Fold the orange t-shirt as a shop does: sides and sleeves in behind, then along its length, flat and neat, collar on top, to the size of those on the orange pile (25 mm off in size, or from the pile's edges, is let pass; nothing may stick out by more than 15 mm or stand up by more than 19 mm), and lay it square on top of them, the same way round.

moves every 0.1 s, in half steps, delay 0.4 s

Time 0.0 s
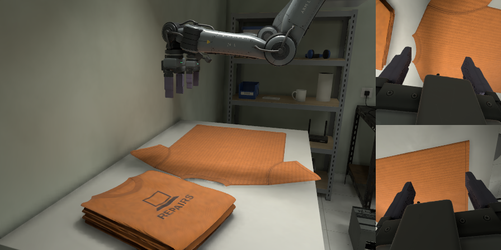C515 R510554638500600500533500594094e597491612 L491545521500600500533500594094e576503495

hold
R504506500 L503508501
R511516499500498500497 L505520502500502500497
R515524499500496500500 L509530500
R518528500500494500495 L509536500500502500500
R521532498500494500500 L512538501500502500500
R524534499500494500500 L514542502500504500496
R528538497500492500500 L518548500500504500500
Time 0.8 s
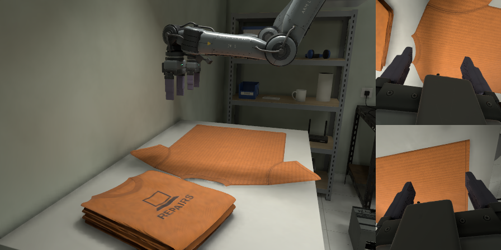C515 R511556637500600500532500595093e597492612 L492548522500600500534500594091e576503494

R529540496500492500495 L521550501500504500497
R532540497500492500500 L522548500500504500500
R535538498500492500496 L524548499500504500497
R537538497500490500500 L529546499501504502500
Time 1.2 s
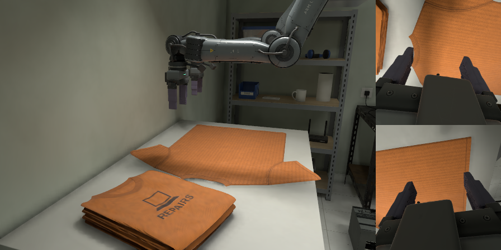C515 R516563637500600500527500596089e601495612 L495557522500600500536500593087e579504492

R541536497500490500500 L533544499501504502500
R546530497500486500500 L537536497500510500500
R547526496500482500496 L538530496500516500496
R549524495500478500500 L545526495500522500500
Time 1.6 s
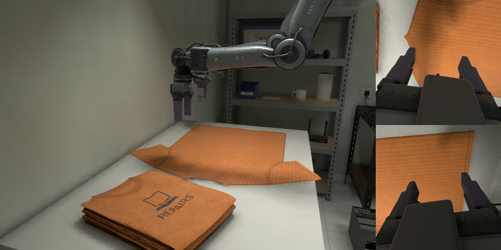C515 R523572636500600500521500598080e607499611 L500568522500600500539500592081e582506489

R552522496500474500497 L553524493500526500497
R557522497500472500500 L561522491500528500500
R559520496500472500500 L566520488500530500500
R561518496500470500500 L572518487500530500500
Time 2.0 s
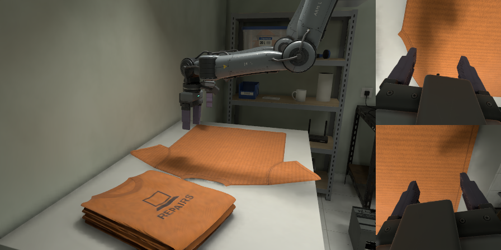C515 R533578636500600500509500600076e616503610 L508575521500600500547500588077e588508485

R563518495500470500495 L577518487500530500496
R565518495500470500500 L579516484501530497500
R567516495500470500497 L581516483501530497500
R568514496500472500500 L582516485500530500500
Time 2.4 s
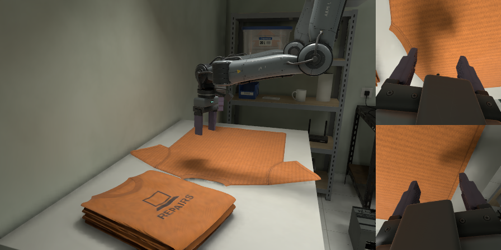C515 R546583635500600500487500599073e628507608 L522580519499600500565501576074e598510479

R569514494499472498500 L586516483500530500495
R568516492499470498500 L583514482500530500500
R568516492500470500495 L579516484500532500500
R569514494500472500500 L577518483500530500500
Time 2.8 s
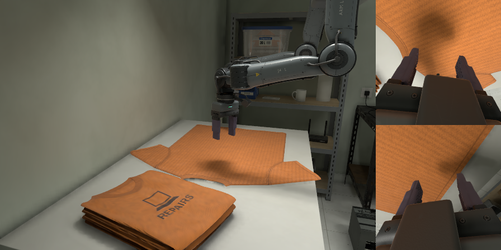C515 R561586634500600501465499594065e641509607 L540584516500600500581500559070e611510472

R568514492500472500497 L575518484500530500495
R567514490500474500500 L571516486500528500500
R567514490500474500497 L569516485500528500500
R565514491498476501500 L569516485502528499500
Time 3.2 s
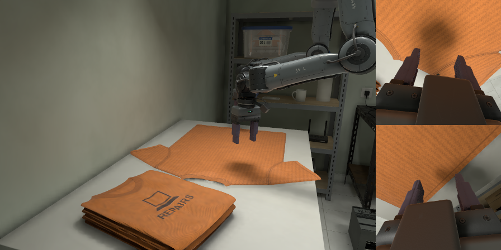C515 R576589632500600500445500584060e654510606 L558587512500600500593500538065e620506458

R562514490498476501500 L566516484501526497495
R562512490500478500500 L564514485499524498500
R561512491499478498496 L562514486500524500500
R558510490499480498500 L558514486500524500500
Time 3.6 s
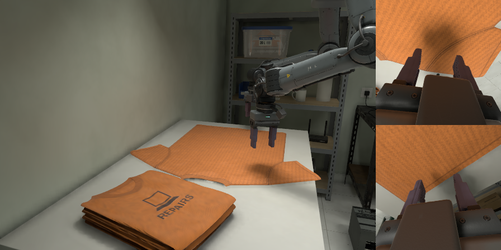C515 R591592630500600501429499571054e667507607 L574591509499600500599501517060e619501443

R555510489500480500500 L553512486500522500497
R554508490500482500500 L553510489502520499500
R550508492500484500496 L551510489500520500500
R545508490500484500500 L545510488500518500500
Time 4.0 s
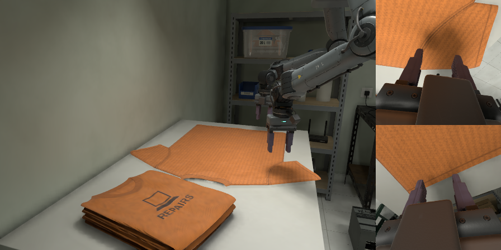C515 R604595628500600500418500557050e679503611 L588594505500600500600500498055e615495433

R543506491500484500500e533476512 L541510488500516500497
R540506490500486500500 L537508490500516500500
R537506494500488500500 L534508491500514500500
R530504498500490500500 L529506494500512500500
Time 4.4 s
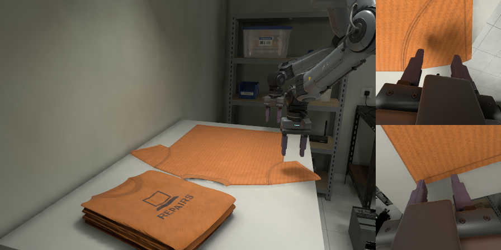C515 R616597626500600500411500546046e689497616 L599596503500600500598500482052e610492428

R527504495500492500497 L526506493500510500500
R518502495500494500497 L520504494500506500500
R508502498500498500497
R500500500
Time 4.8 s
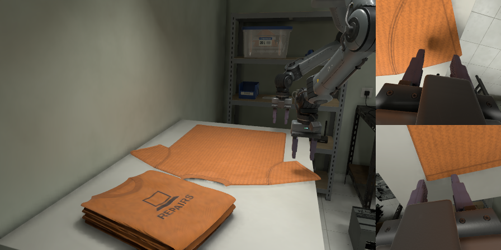C515 R624598625500600500407500536046e695492619 L607598500500600500596500471049e607491426

hold
hold
hold
hold
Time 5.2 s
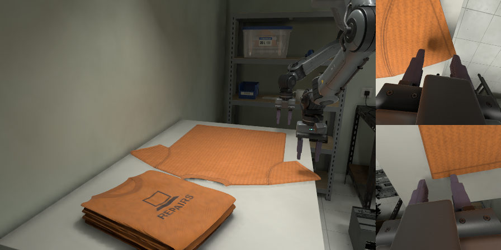C515 R628599624500600500406500533043e697490620 L611599500500600500595500467049e607491426

R502500499 L502500499 B501500500
R506500495 L506500495 B503499500
R511500490 L511500490 B506497500
R514500488 L514500488 B509496500
R519500488 L518500486500502500500 B512496500
R519500485 L519500484 B513496500
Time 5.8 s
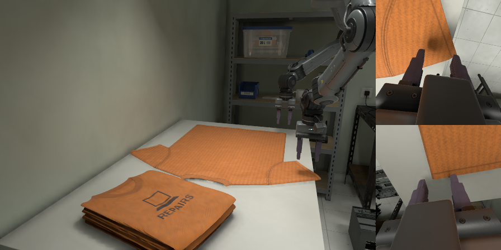C515 R628599624500600500406500533043e697490620 L611599500500600500595500467049e606491426

R518500482 L520500483 B513495500
R519500484 L521500484 B512495500
R518500486 L518500486 B510496500
R514500488 L512500489 B508497500
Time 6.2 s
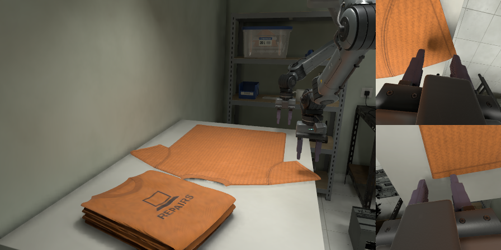C515 R628599624500600500406500533043e697488623 L610599500500600500594500467049e603490427

R510500493 L509500491 B505498500
R504500498
L504500498
R503500496 L503500496 B501500500
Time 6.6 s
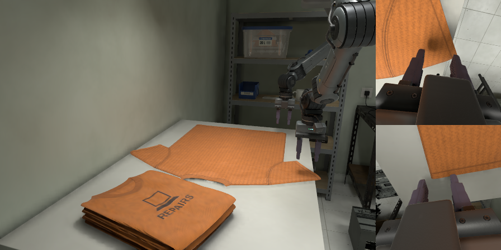C515 R627599624500600500406500534043e695486626 L610599500500600500594500467049e599488429

R504500498 L503500496 B502499500
R504500498 L503500496 B503499500
R508500494 L507500496 B504499500
R509500491 L508500494 B505498500
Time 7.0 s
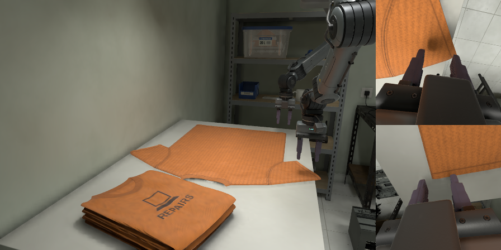C515 R628599624500600500406500533043e695485627 L611599500500600500594500467049e599488430

R508500494 L508500494 B506498500
R509500495 L511500494 B506498500
R511500490 L511500490 B506497500
R511500487 L512500489 B507497500
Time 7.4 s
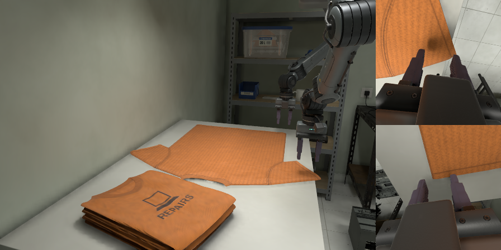C515 R628599624500600500406500533043e694485628 L611599499500600500594500467049e598488430

R513500491e510494493 L513500491 B508497500
R512500489 L511500487 B509497500
R515500485 L515500485 B509497500
R514500488 L516500487 B509497500
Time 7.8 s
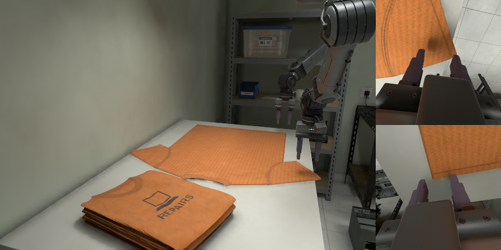C515 R628599624500600500406500533043e694483630 L611599500500600500594500467049e596487431

R516500487 L516500487 B509496500
R516500487 L516500487 B510496500
R516500487 L516500487 B510496500
R515500485 L516500487 B510496500
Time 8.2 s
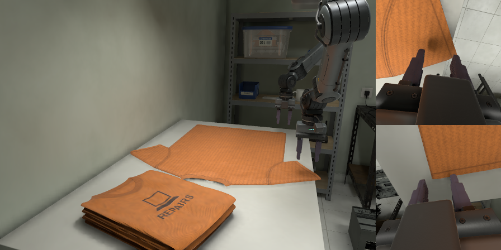C515 R627599624500600500406500533043e692482631 L611599500500600500594500467049e593486433

R517500485 L516500487 B510497500
R518500486 L518500486 B510497500
R514500488 L515500485 B510496500
R516500487 L516500487 B509496500
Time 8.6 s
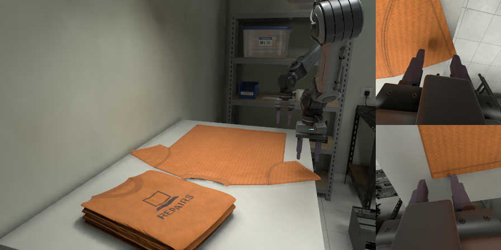C515 R627599624500600500406500533043e691480634 L610599500500600500594500467049e591485435

R517500489 L515500490 B509497500
R516500487 L513500486 B509497500
R512500489 L511500487 B508497500
R512500492 L513500491 B508497500
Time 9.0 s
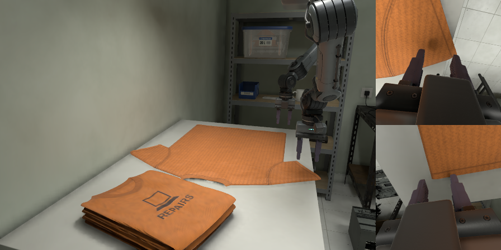C515 R627599624500600500406500533043e688478637 L611599500500600500594500467049e588484437

R512500489 L515500490 B507497500
R511500490 L511500490 B507497500
R510500493 L510500493 B506498500
R510500493 L508500494 B505498500
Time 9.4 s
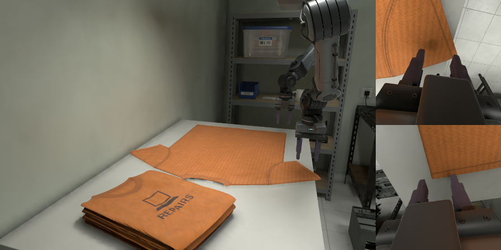C515 R627599624500600500406500533043e687477639 L610599500500600500594500467049e586484439

R507500492 L508500494 B504498500
R507500496 L506500495 B504499500
R504500498 L503500496 B503499500
R503500496 L502500495 B502499500
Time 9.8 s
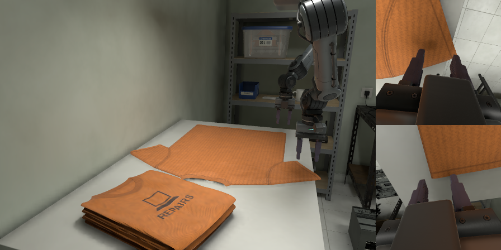C515 R627599624500600500406500533043e685476641 L610599500500600500594500467049e584483441

hold
hold
hold
R500500500
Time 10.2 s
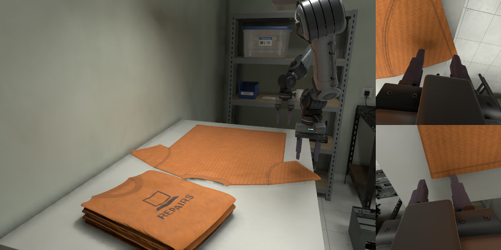C515 R627599624500600500406500533043e684475642 L610599500500600500594500467049e583483442

hold
hold
hold
hold
hold
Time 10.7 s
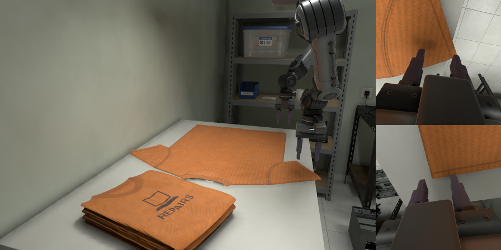C515 R628599624500600500406500533043e684475642 L611599500500600500594500467049e583483442

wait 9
R500506500 L500506500
R500514500 L499514498
R499522498 L497522499
R499526498 L497526499
R501528497 L497528499
R502530499 L496530497
R500530500 L496530497
R498526501 L497526499
